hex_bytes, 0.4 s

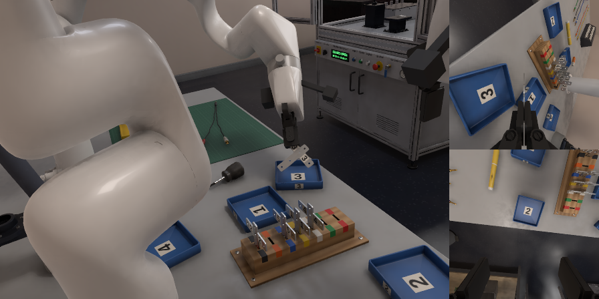R 258 192 391, 0 100 0, -46 0 89, 89. L 101 343 719, -5 68 -73, -25 -71 -65, 1. Camera 447, -5 44 89, 99 12 0

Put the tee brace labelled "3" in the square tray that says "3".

80080080080080080000082B6F48727BF76B673FFF
